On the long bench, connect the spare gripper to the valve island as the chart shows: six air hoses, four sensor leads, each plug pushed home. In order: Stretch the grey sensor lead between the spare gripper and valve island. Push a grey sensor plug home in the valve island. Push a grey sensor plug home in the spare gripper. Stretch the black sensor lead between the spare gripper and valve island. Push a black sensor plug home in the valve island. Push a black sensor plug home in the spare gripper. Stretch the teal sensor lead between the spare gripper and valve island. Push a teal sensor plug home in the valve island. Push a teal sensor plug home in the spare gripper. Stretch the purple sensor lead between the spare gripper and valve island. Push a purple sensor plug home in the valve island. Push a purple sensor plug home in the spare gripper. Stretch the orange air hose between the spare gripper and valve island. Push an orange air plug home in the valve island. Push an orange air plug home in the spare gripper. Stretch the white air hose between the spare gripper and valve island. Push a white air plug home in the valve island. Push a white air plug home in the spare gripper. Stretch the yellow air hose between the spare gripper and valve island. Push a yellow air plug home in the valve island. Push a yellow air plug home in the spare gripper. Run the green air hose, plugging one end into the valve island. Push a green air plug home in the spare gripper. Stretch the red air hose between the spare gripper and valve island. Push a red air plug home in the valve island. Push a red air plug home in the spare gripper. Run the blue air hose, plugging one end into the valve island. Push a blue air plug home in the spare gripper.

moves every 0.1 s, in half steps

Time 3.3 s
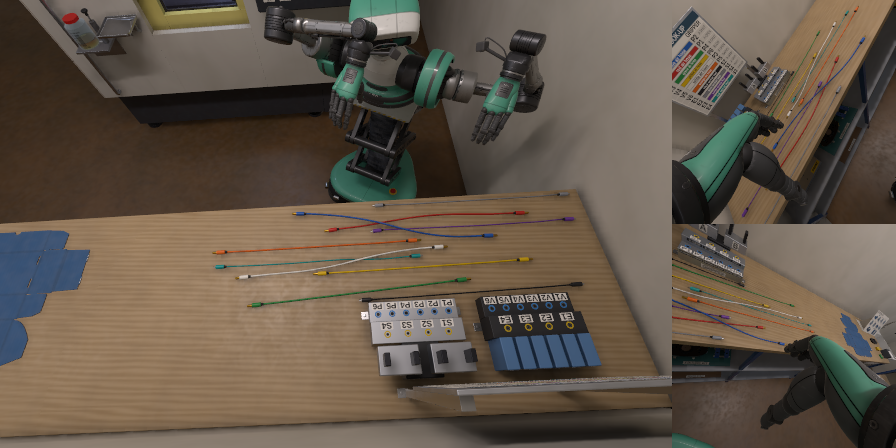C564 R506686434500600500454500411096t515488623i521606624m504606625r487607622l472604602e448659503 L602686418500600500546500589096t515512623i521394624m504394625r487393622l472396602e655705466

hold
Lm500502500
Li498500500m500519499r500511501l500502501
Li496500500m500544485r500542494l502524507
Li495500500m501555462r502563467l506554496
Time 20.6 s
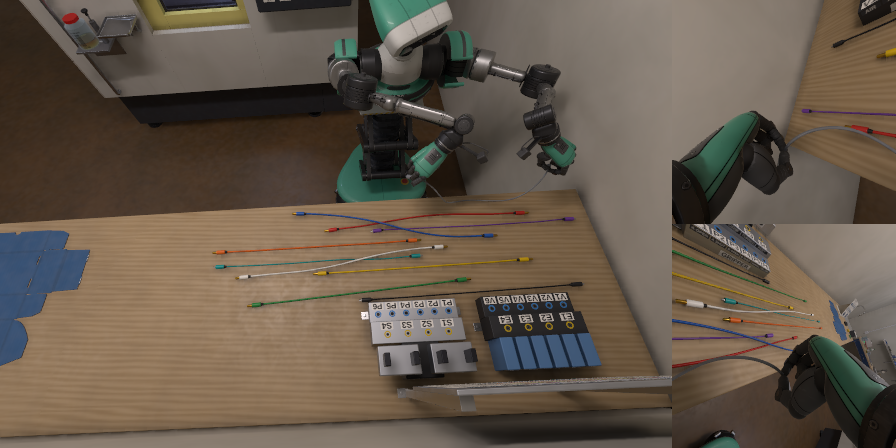C564 R558717392482597515429497430000t517538607i519552608m506545562r490543556l478542551e512677447 L657717397517597516422503562000t518461607i519449608m507455562r490457556l478458551e667700477

R513466484478518474500 L439466480477482523500
R507464475476514473500 L432464473473486523500i502510493e482490477
R504464468471508473500e469480504 L426464464469492524500l500500501e484486483
R501464462467504473500e460478504 L419464458464496524500
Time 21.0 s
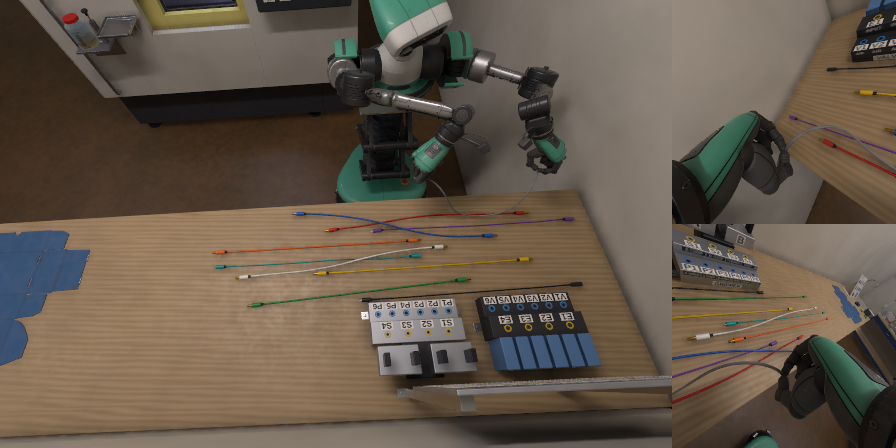C564 R561710386501600499422500438000t517538607i519552608m506545562r490543556l478542551e509675448 L643710391500600499415500553000t518461607i519449608m507455562r490457555l478458550e663698472

R499464461467502473500i503488492 L416462455462498523500t501488493i502511493
R498464460464500472500t502515491i503486491 L412462453462500523500i502510493
R497468458465500474500t502512493i503489493 L417466453464502522500l501500500
R498476470476500480500t502513492 L442478466474502515500t502487492i502512492
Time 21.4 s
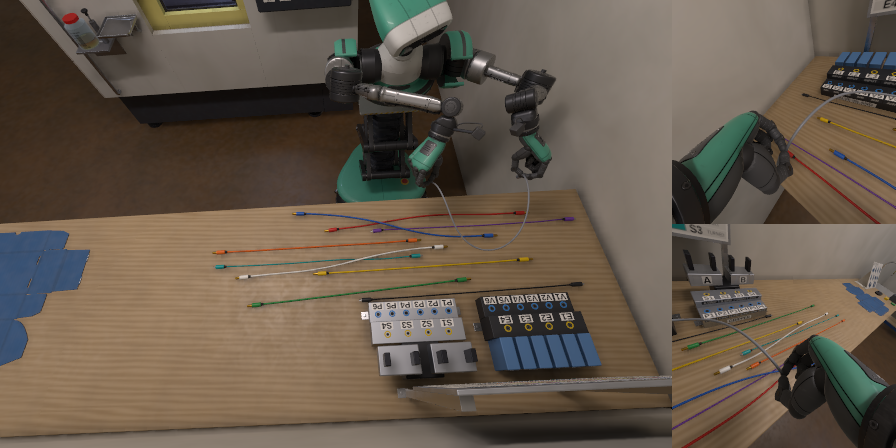C564 R561703377519595475421500438000t517538607i519552608m506545562r490543556l478542551e500672448 L625703380484595473415500553000t518461607i520449608m507455562r490457555l478458551e658697467

R499490487490500491500i503488492 L475490487488500507500t502485490i503514490
Rt502512493i503489493 Lt502484490
L503498503498500501500t501489493i502510493
hold
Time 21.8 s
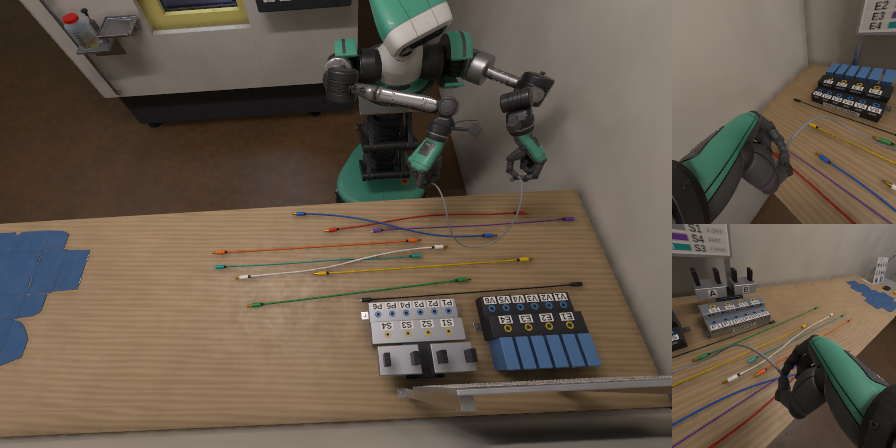C564 R561701375523593471421500438000t517538607i519552608m506545562r490543556l478542551e498672448 L622701378480593468415500553000t517461607i519449608m507455562r490457555l478458551e658698466

hold
hold
hold
R499500503 L500500500
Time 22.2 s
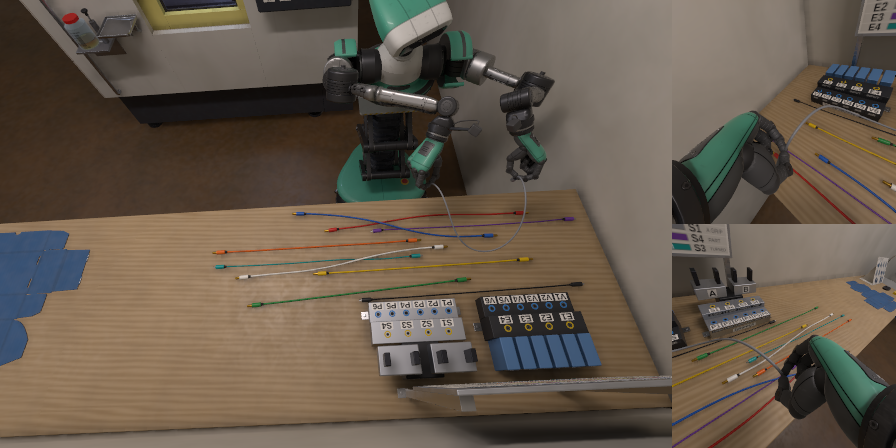C564 R561701375523593471421500438000t517538607i519552608m506545562r490543556l478542551e498672448 L622701378480593468415500553000t518461607i519449608m507455562r490457555l478458551e658698466

hold
hold
hold
hold
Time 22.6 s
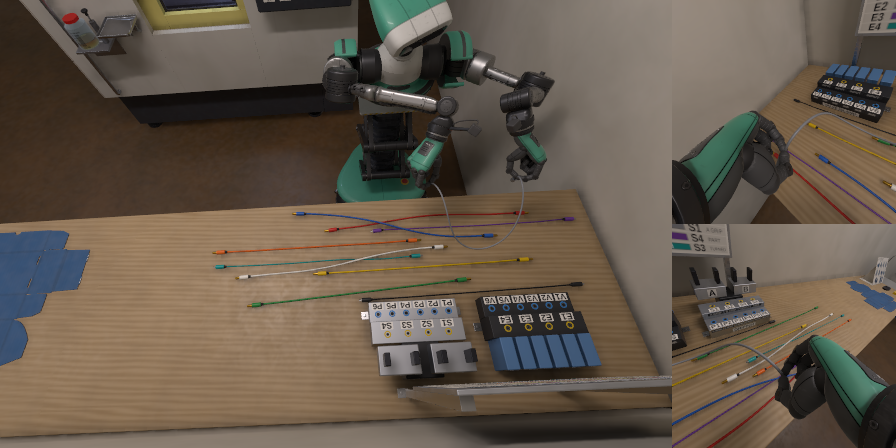C564 R561702375523593471421500438000t517538607i519552608m506545562r490543556l478542551e497672448 L622701378480593468415500553000t518461607i519449608m507455562r490457555l478458551e658698466

B503501501
B508502501
B514503500
B519503500
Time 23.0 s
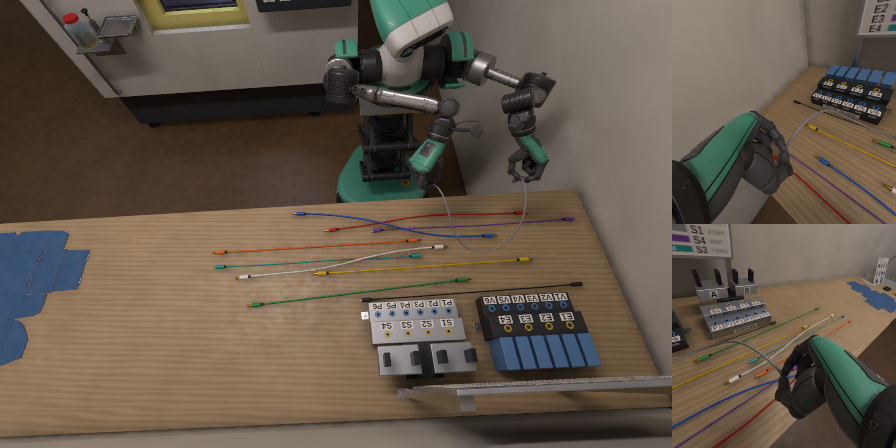C564 R562701373523593470421500438000t517538607i519552608m506545562r490543556l478542551e498672445 L623701376480593468415500553000t518461607i519449608m507455562r490457555l478458551e659698464

B523504500
B526505500
B530506500
B533507501
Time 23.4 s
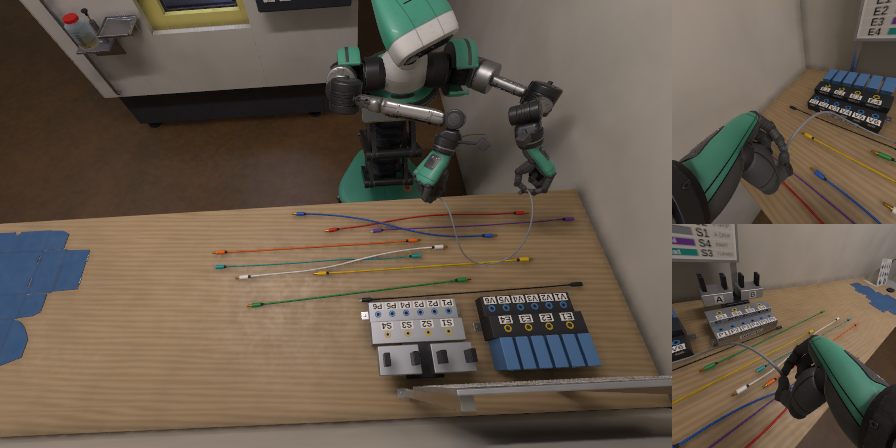C564 R564701363523593471421500438000t517538607i519552608m506545562r490543556l478542551e501672435 L625701365480593468415500553000t518461607i519449608m507455562r490457555l478458551e661698453

B535508501
B537508500
B538507500
B538507501
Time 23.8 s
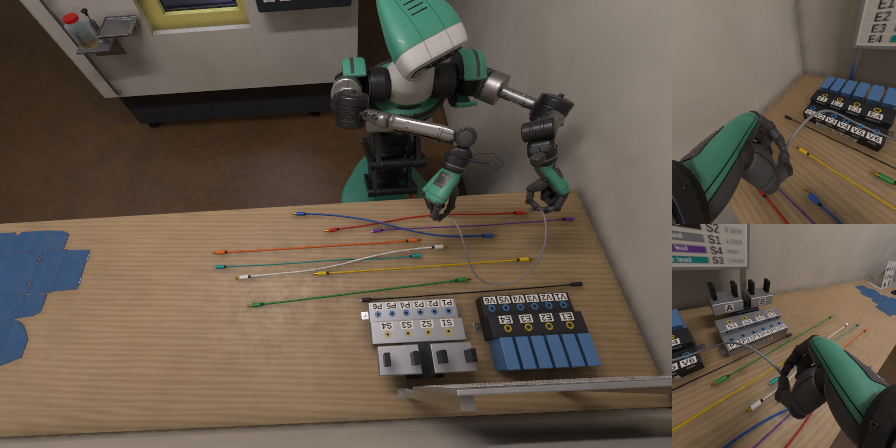C564 R569701348523593471421500438000t517538607i519552608m506545562r490543556l478542551e505672420 L629701351480593468415500553000t518461607i519449608m507455562r490457555l478458551e665698439

B537508501
B537508500
B535507500
B532506501
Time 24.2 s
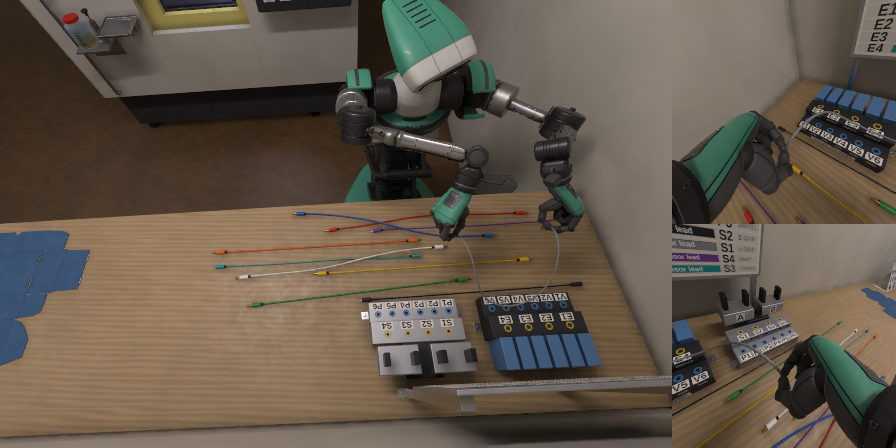C564 R573702333523593471422500438000t517538607i519552608m506545562r490543556l478542551e509672406 L634701336480593468415500552000t518461607i519449608m507455562r490457555l478458551e669698424

B528505500
B525505500
B520504500
B516503501
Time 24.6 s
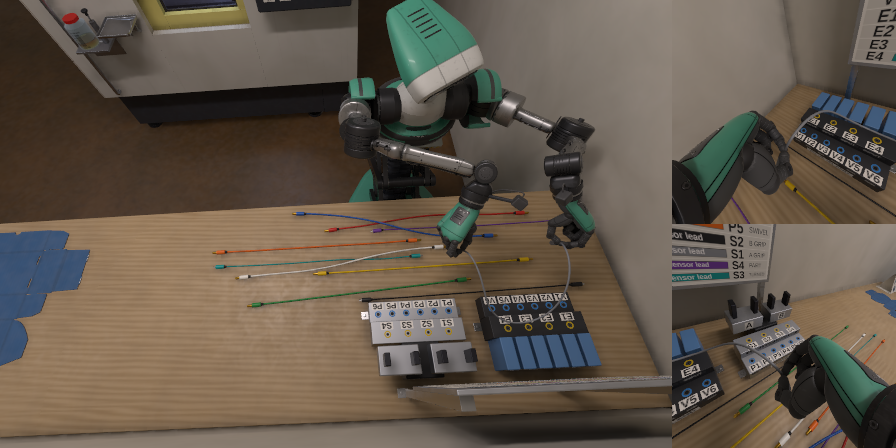C564 R575702322523593471422500438000t517538607i519552608m506545562r490543556l478542551e511672395 L636701325480593468415500552000t518461607i519449608m507455562r490457555l478458551e672698414

B511502500
hold
hold
hold
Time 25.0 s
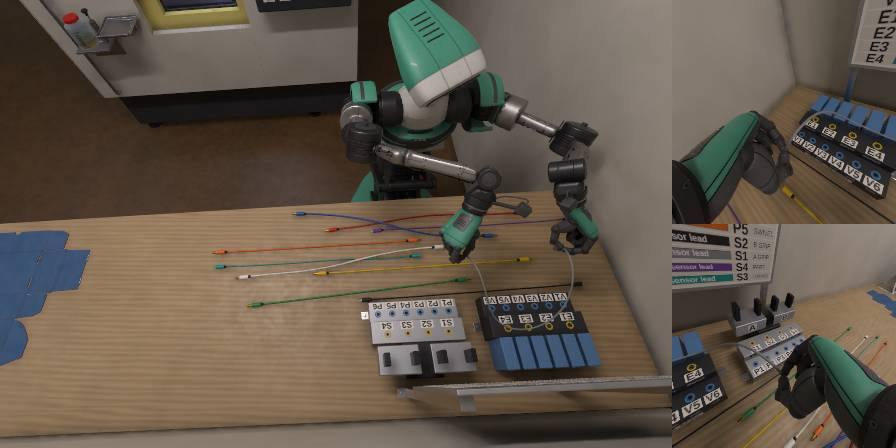C564 R576702319523593471422500438000t517538607i519552608m506545562r490543556l478542551e512672392 L637702323480593468415500552000t518461607i519449608m507455562r490457555l478458551e672698411

hold
hold
hold
hold
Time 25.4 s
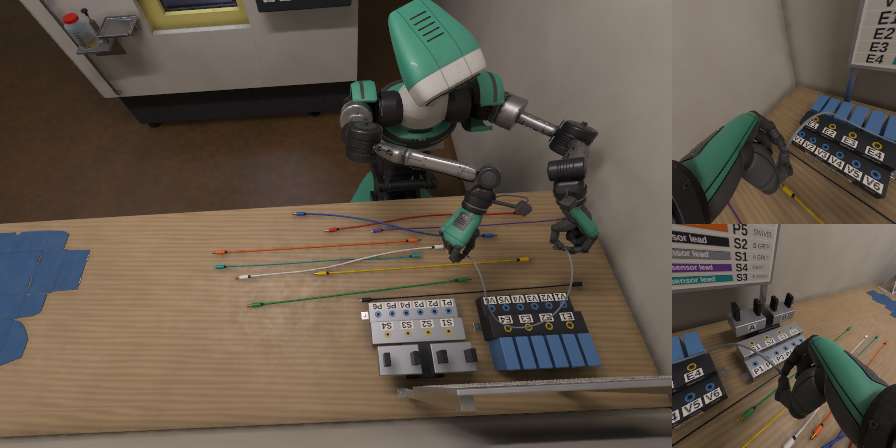C564 R576702320523593471422500438000t517538607i519552608m506545562r490543556l478542551e512672392 L637702323480593468415500552000t518461607i519449608m507455562r490457555l478458551e672698411

hold
R495502483492488492500 L501504461488506507500
R490508461484476483500 L500514419477514516500
R484512448482472477500t502513492i503488492 L501522395472516521500t501488493i502511493
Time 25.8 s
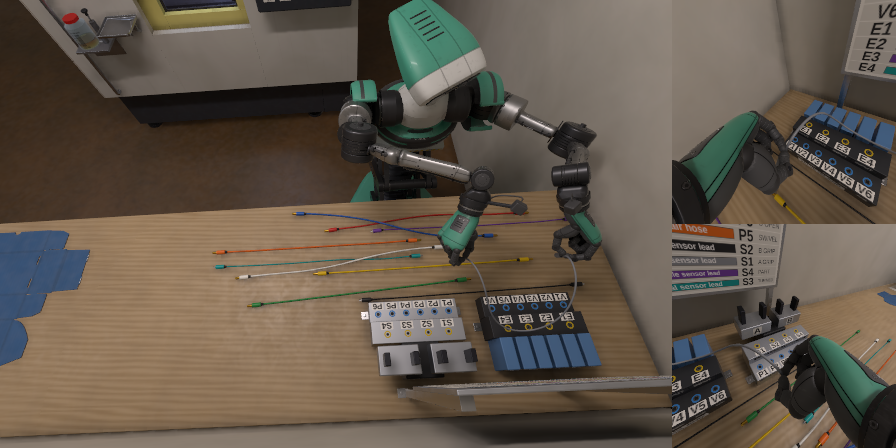C564 R576702316530590468427501432000t517538607i519552608m506545562r490543556l478542551e507673392 L636702315474589462417500556000t518461607i519449608m507455562r490457555l478458551e672700410

R486512447482472477500t502515491i503486491 L500522393472516521500t502485491i503513491
R490516450483474481500t503517489i504484489 L501524400473516518500t502483489i503515489e485524485
R490522452484476483500t503519487i504483487 L503528410475514517500t503481487i504517487
R493532453486482487500t503521485i504481485 L503536420479510513500t503479486i504518486
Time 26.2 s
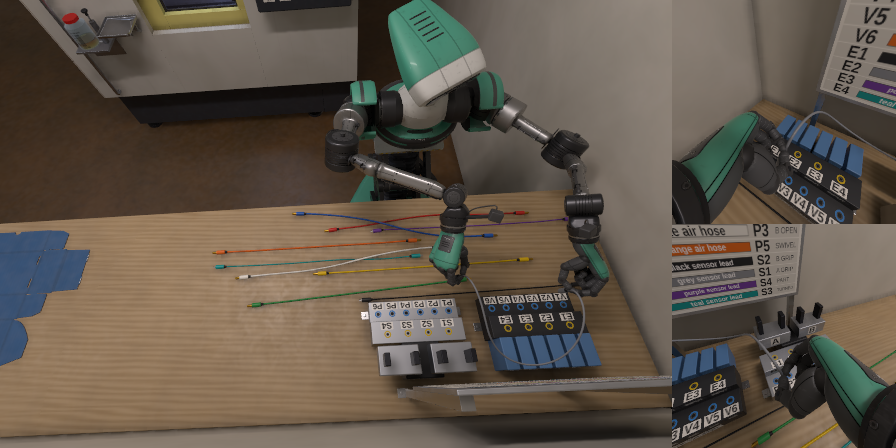C564 R574705306548581466441501420000t517538607i519552608m506545562r490543556l478542551e496679390 L636707294458577452424499565000t517461607i519449608m507455562r490457555l478458551e668705407

R495542452489486489500t504523483i505480483 L502546428485506511500t504478484i505520484
R499554451 L501554436490504507500
R498556455497496497500 L502556449
R502538473i505480484 L503538471
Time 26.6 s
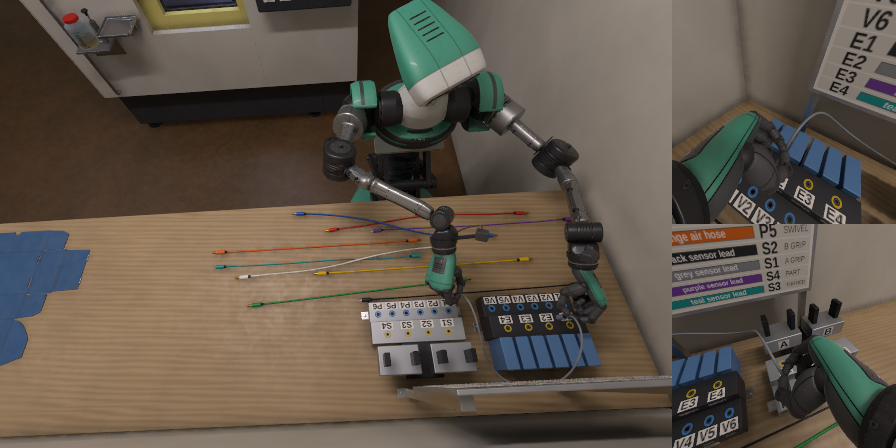C564 R574715296554577466446500416000t517538607i519552608m506545562r490543556l478542551e495687388 L636718281452572449426499568000t517460607i519449608m507455562r490457555l478458551e662710402

L502514488
Rt503521485i504481486 Lt503479485i504519485
Rt503517489i504485489r500501499l500501499 Lt502483489i503515489l500500499
Rt502513492i503488492m500501499 L501498502498500501500t502488492i503511492m500500499r499499499l500499499
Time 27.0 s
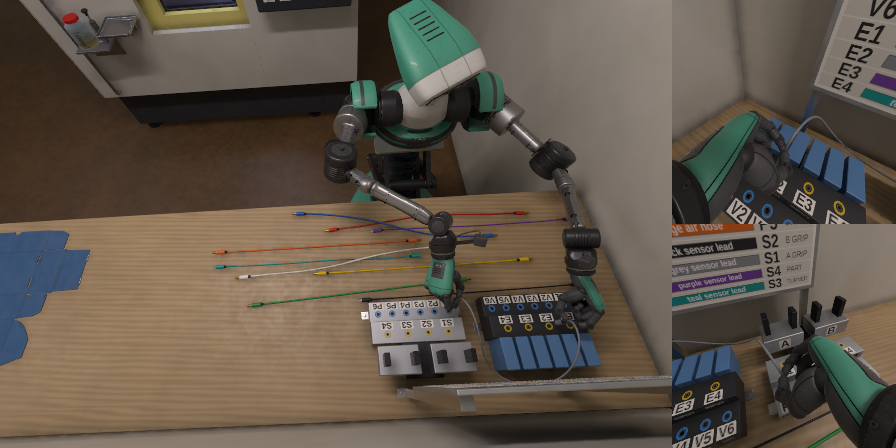C564 R574717295554577465446500416000t517538607i519552608m506545562r490543556l478542551e496688388 L636720280453571448426500567000t518460607i519449608m507455562r490457555l478458551e661711402

Rt501512493i502489493 L500500500t501489493i502510493
R500500500 Lm499500500
Rm500500501 Lm500500501r500500501l500501501
Rl501499501
